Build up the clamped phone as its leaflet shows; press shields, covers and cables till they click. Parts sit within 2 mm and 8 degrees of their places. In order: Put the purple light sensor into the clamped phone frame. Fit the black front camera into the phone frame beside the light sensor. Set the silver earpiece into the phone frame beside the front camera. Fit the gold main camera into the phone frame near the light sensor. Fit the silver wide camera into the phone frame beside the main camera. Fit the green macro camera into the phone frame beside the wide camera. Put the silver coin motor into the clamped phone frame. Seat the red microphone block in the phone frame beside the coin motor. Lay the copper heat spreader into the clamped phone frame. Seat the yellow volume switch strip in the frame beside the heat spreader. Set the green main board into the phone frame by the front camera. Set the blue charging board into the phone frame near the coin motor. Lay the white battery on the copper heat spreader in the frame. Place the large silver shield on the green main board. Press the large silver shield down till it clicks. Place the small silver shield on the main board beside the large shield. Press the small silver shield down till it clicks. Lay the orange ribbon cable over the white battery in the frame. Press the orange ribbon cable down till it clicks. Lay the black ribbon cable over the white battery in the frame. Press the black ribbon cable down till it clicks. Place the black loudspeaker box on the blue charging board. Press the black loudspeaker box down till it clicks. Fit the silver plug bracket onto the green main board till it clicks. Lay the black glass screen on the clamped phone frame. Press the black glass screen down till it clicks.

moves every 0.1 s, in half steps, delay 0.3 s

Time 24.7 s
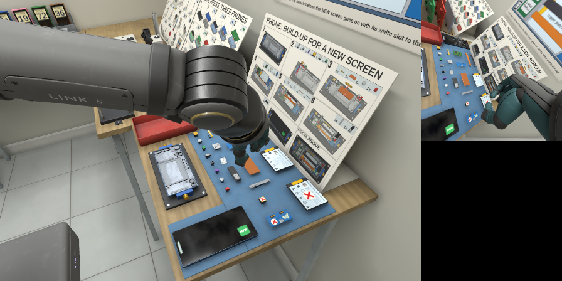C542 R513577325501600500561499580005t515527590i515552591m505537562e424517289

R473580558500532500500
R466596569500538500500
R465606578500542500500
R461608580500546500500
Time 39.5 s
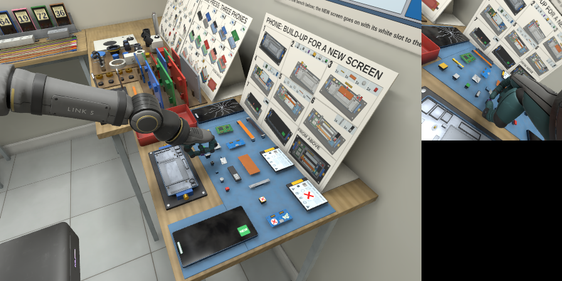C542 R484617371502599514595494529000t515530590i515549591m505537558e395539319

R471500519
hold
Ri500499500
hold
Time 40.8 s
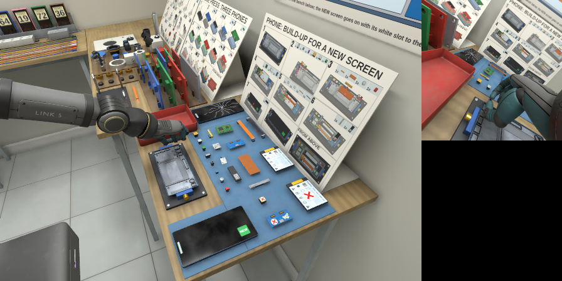C542 R469617381503596527595489528000t515530590i515549591m505537558e388539317

R482512490
R495506496
R499504498
R502504499
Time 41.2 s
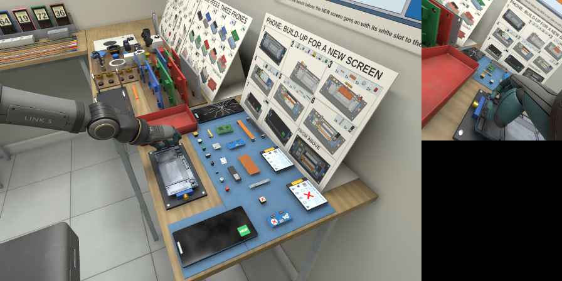C542 R464620379504596528595488528000t515530590i515549591m505537558e385538315

R502506499
hold
hold
R501500494
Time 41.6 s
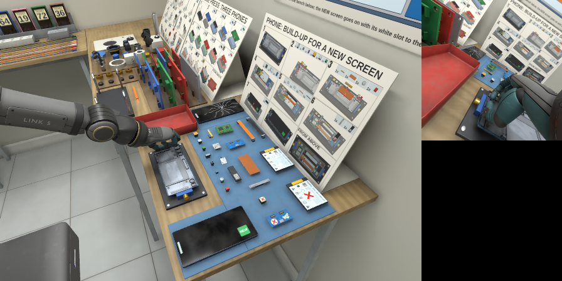C542 R464621379504596528595488528000t515530590i515549591m505537558e386538315

R500500493
R500500493
hold
hold
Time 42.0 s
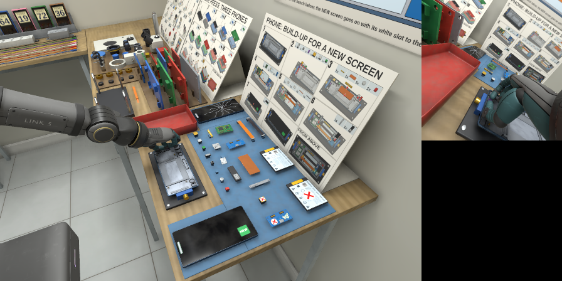C542 R464621378503596528595488528000t515530590i515549591m505537558e386538315

hold
hold
Rt500499500i500499500
Ri500501500
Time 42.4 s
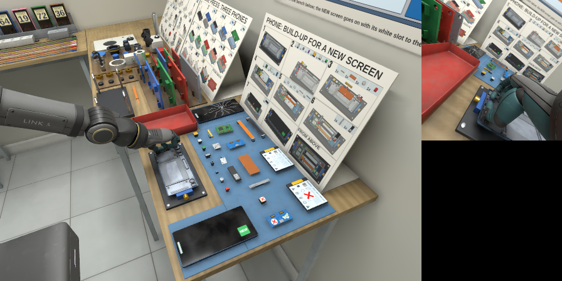C542 R464621378503596528595489528000t515530590i515549591m505537558e386537315

Rt500498500i500502500
hold
Rt500498500i500502500m500500502
R502496499m500500503
R502492499498500501500t500498501m500500504
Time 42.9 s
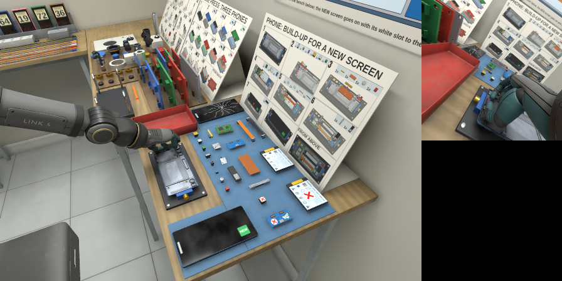C542 R464621378503596528595489528002t514529590i515551591m505537558e386537315

R504486500486500504500
R506480498467502505500
R508478497456502505500
R507482496457502504500
R507490496471502502500
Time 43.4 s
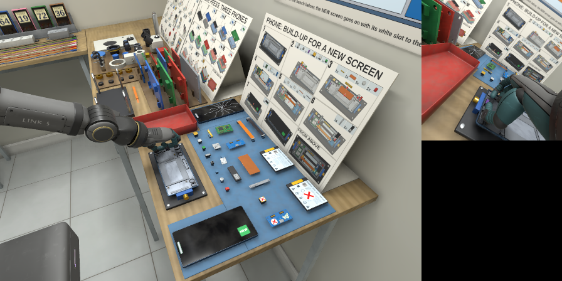C542 R464620378502597524595491529005t514527590i515552591m505536562e382543317

R505496497484502501500
hold
hold
hold
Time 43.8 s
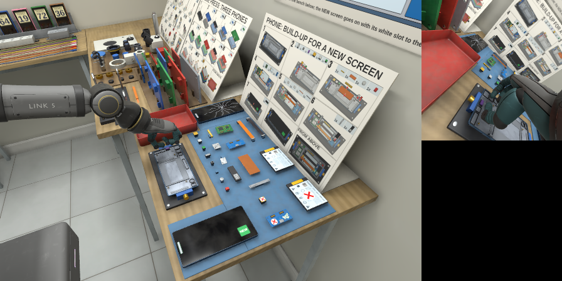C542 R465617377500600501596500528005t514527591i515552591m505536562e380551321

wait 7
R508500497
R517500494
R544500483
R571500473501498502500
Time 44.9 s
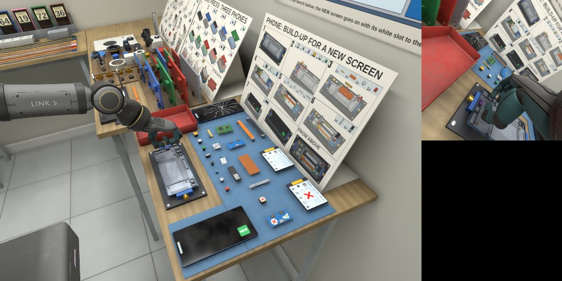C542 R465617377500600499596500528005t514527591i515552591m505536562e380551321

R599500462
R614500455
R614506455
R600514459
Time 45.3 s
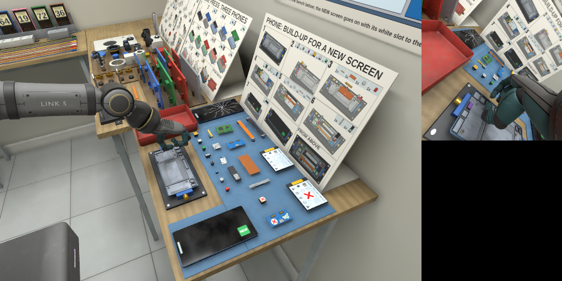C542 R476618373500600500596501529005t514527591i515552591m505537562e388548323

R571516470
R543514482
R519508492
hold
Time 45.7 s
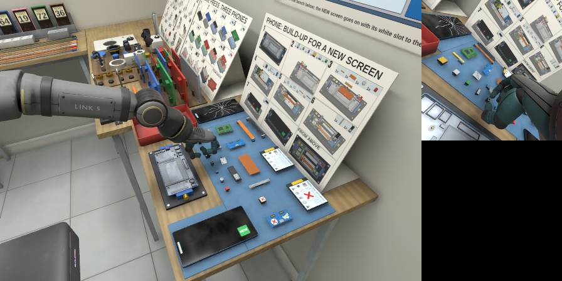C542 R493620365499600500596501529005t514527591i515552591m505537562e402545325

hold
hold
R502500499500498500500
hold
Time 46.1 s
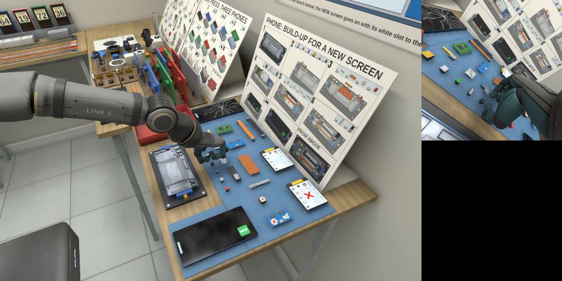C542 R495621365500600500596501529005t514527591i515552591m505537562e404546325

hold
R499498498
hold
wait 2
R503504501
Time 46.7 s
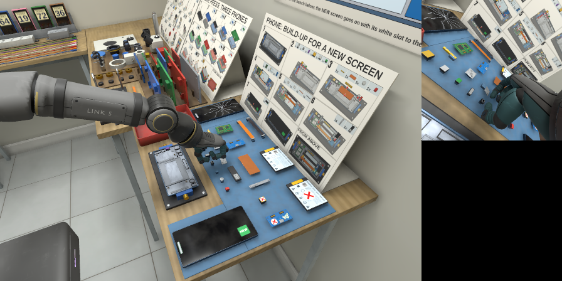C542 R495621365500600500595500530005t514527591i515552591m505537562e404545325

R503508505
R504516509
R504520509
R503518508
R502512503
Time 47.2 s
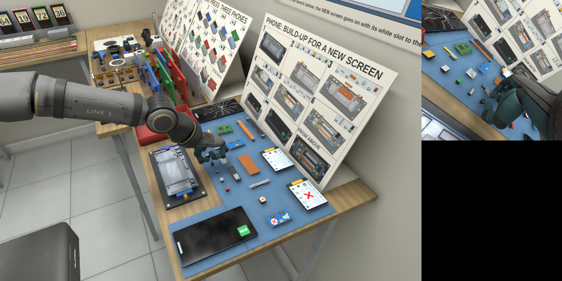C542 R496622365500600500595501530005t514527591i515552591m505537562e405546326

hold
hold
hold
hold
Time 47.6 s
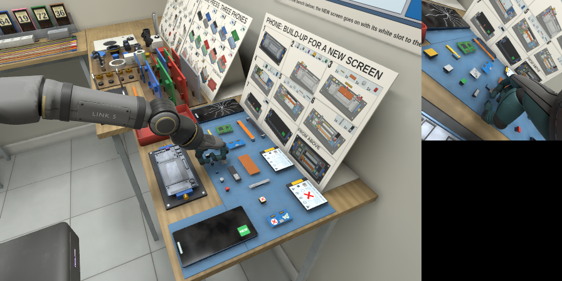C542 R496625367500600499595501530005t514527591i515552591m505537562e406548327

hold
Rt500505500i500495500
hold
Rt500505500i500495500
Rt500503500i500495500
Rt500498500i500499500
Rt501500498i501498498m500500499
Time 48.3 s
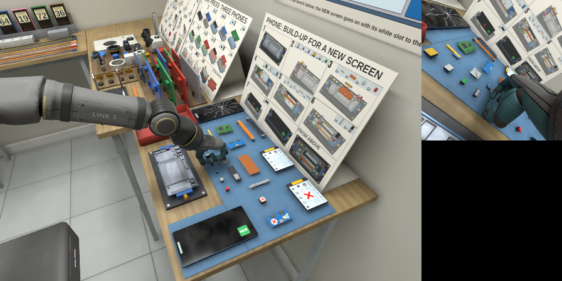C542 R496625367500600500595501530000t514530591i515548592m505536562e406548327

Rm500500498
Rt500503499i500497499m500500497
R501496497
R501490497m500500498
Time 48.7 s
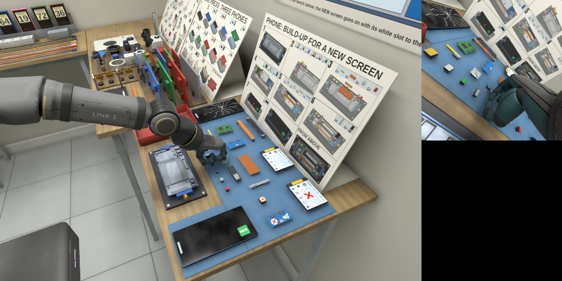C542 R496625367500600500595501530000t515530590i516547591m505536561e406548327

R499476498m500500498
R496462500502500499500
R482458509506500498500
R458466523514500496500
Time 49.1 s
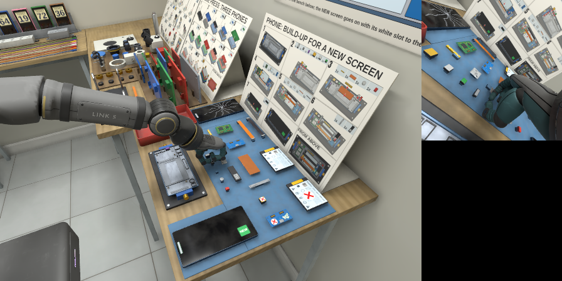C542 R496624367500600500595500530000t514530591i515547592m505537559e405547326

R433480536521500496500
R411490546529500493500
R403496549531500492500
R405500548529500493500
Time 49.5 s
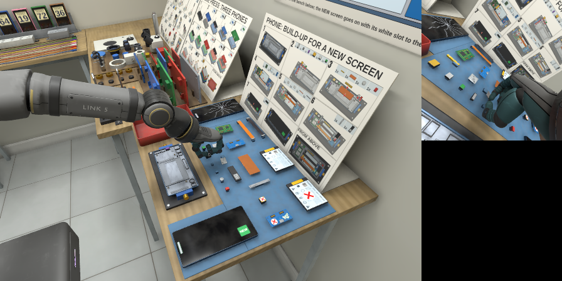C542 R491618369501600504595497530000t514530591i515547592m505537557e399544324

R424502537523500495500
R450500525515500497500
R475500514509500499500
hold
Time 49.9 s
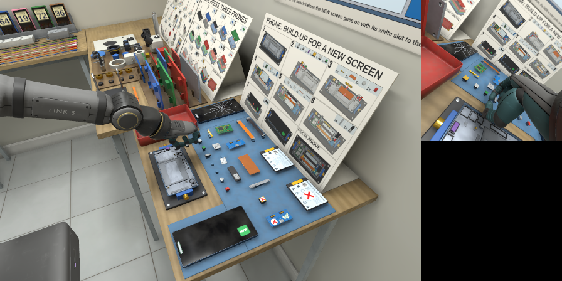C542 R475617379506597522595488529000t514530591i515547592m505537557e388542319

hold
hold
hold
hold
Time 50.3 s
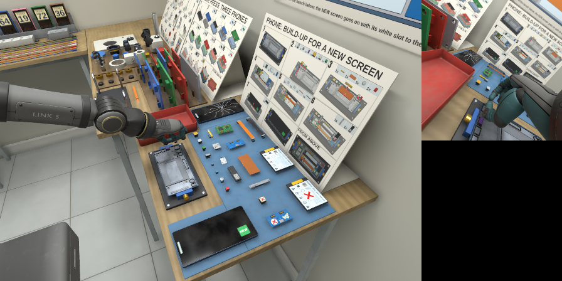C542 R470617382507596527595485528000t514530591i515547592m505537557e386542318

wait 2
R492500495
R482502490
R465508482
R454512480
R459514481500498500500
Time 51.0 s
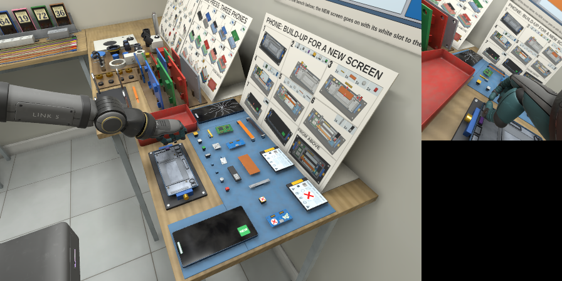C542 R469617381507596527595485528000t514530591i515547592m505537557e385541317

R474512489
R491508494
R498506497
R501506497
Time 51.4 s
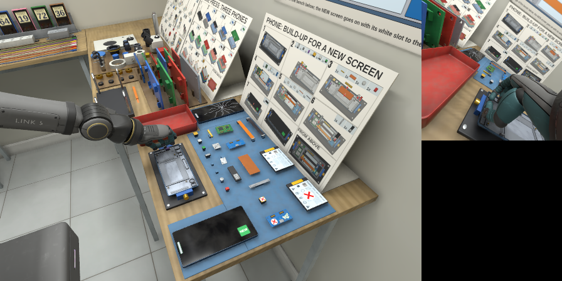C542 R462619378507596527595485528000t514530591i515547592m505537557e380540314

R502506499
hold
hold
R501500494
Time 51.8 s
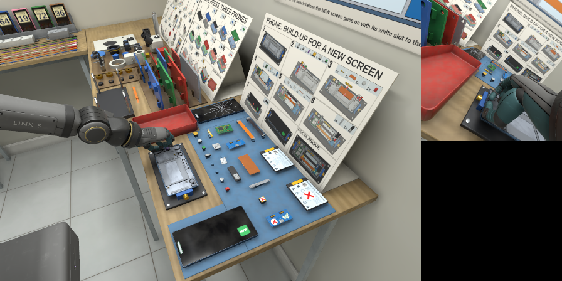C542 R461620378507596527595485529000t514530591i515547592m505537557e381540314

R500500493
R500500493
hold
hold
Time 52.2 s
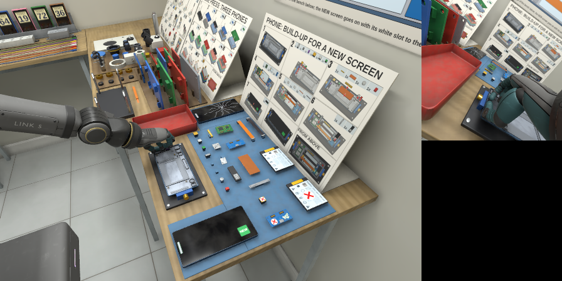C542 R461621377507596527595485528000t514530591i515547592m505537557e381540314

hold
Rt500501499i500499499
Rt499500500i500499500
Rt500499500i500501500
Rt500498500i500502500
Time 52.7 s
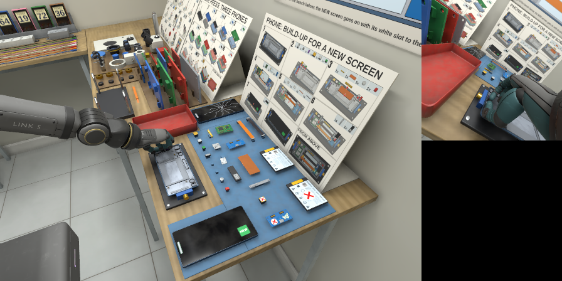C542 R461621377507596527595485528000t514530591i515547592m505537557e381540314

Rt500497500i499503500
Ri499505500m500500502
hold
Rt501499500
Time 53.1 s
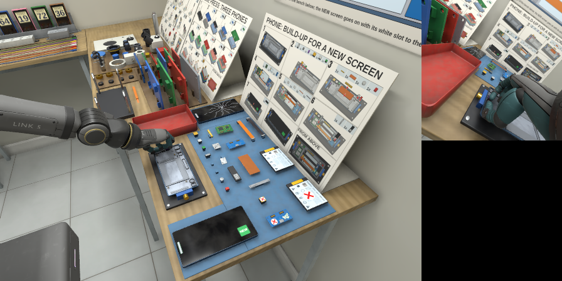C542 R461621377507596527595485528001t514528591i515548592m505537557e381540314

Rm500500502
Rm500500502
R502498499
R502496499m500500502
R503492498494500502500
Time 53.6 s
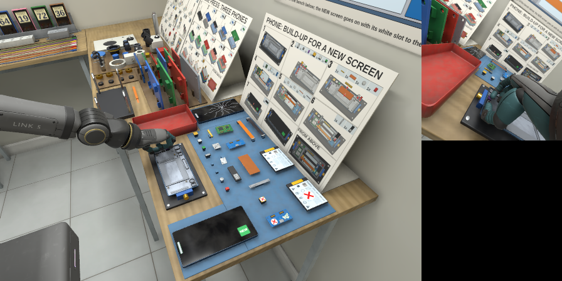C542 R461621377507596527595485528005t515526591i515552592m505536560e381540314

R503486498486502504500
R505482497474502507500
R505482497463502510500
R507486496461502509500
R507492496468502506500
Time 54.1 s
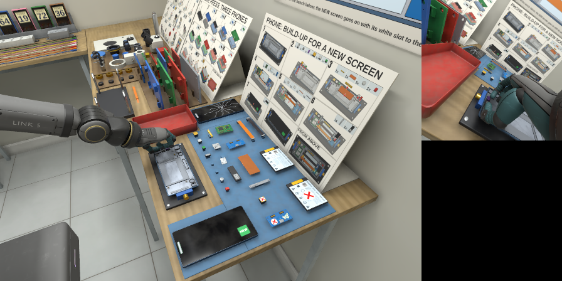C542 R461619377505597522595488529005t515526591i515552592m505536562e377545315

R506496494482502505500
hold
hold
hold
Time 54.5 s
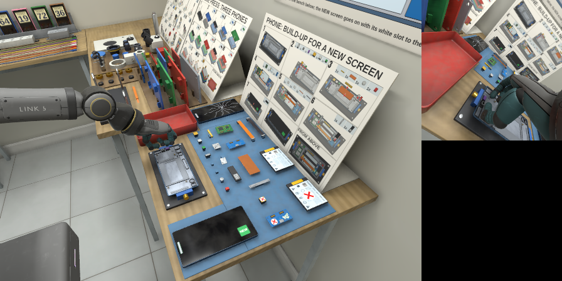C542 R462617376501600502596499529005t515526591i515552592m505536562e377551319

R500500500500500500500
hold
hold
R502498499
hold
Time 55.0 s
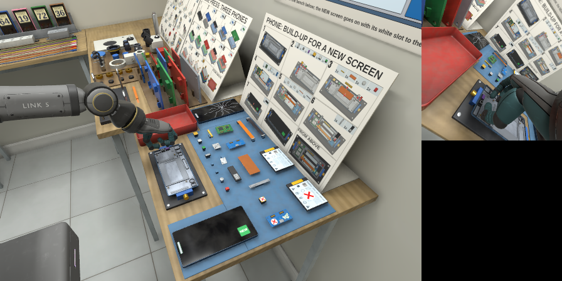C542 R462617375500600500596500529005t515526591i515552592m505536562e377551319

hold
R513500499t500497499i500503499
R531500497
R571500492500498500500t500498500
R607500488
R633506485500496500500e600492537
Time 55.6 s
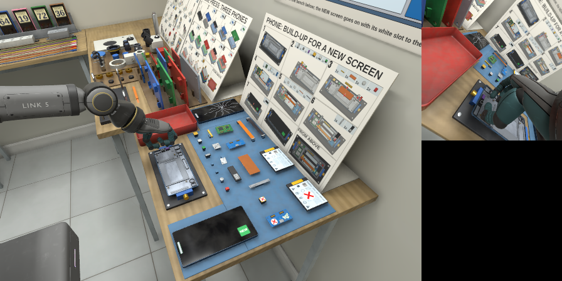C542 R464617375500600500596500529008t515525590i515554591m505536562e379551320

R633512485e607500536
R604518487e586506525
R568518491502498499500e558506515
R533512495
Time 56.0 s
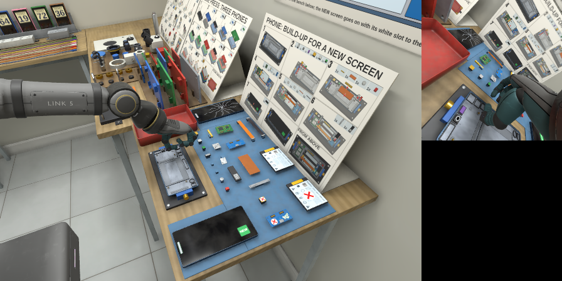C542 R484618373500600499595501530009t515524591i515555591m505536562e394549326

hold
hold
hold
hold
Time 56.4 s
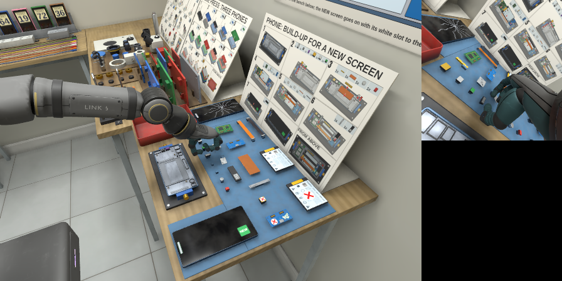C542 R492621372500600500595500531009t515524591i515555591m505536562e402550327

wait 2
R501504502
R502508506
R504516509
R504520509
R502518506
